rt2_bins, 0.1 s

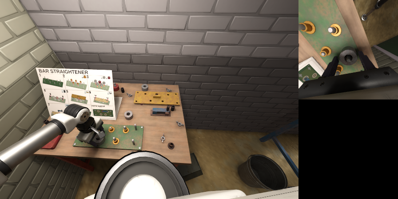R 508 222 56, 0 -1 -100, -91 42 0, 63. Base. Camera 247 -10 629, 64 -9 -76, -13 -99 0

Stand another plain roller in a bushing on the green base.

0 134 122 138 128 128 128 77 128 128 128
